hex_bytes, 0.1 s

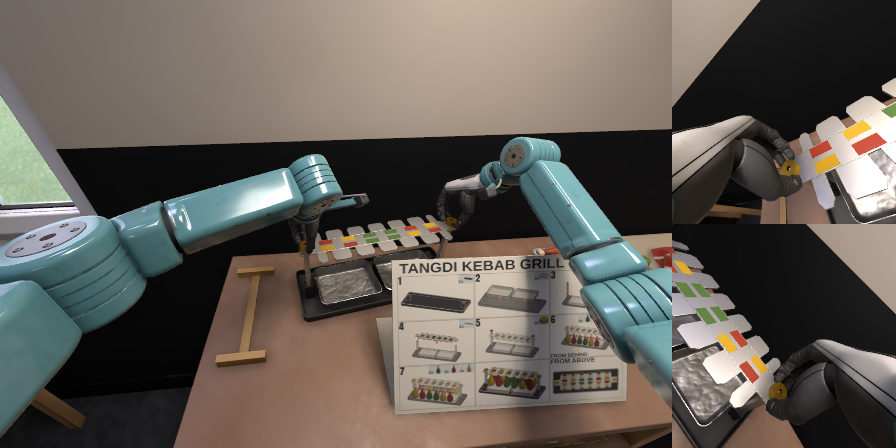R 286 385 541, 1 100 -1, -44 1 90, 23, tips 15 28 124, 24 66 125, 6 66 125. L -68 383 450, 1 100 0, 48 -1 -88, 23, tips 15 -27 124, 24 -65 126, 6 -65 125. Base. Head -6 36. Camera 563, 0 59 81, 100 0 0

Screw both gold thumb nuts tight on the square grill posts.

8007FB7FE7F27FC702D358008008008027EB8018008008008008008008067FB6FDD7B8007F48017FA82580180081F801800800800800800
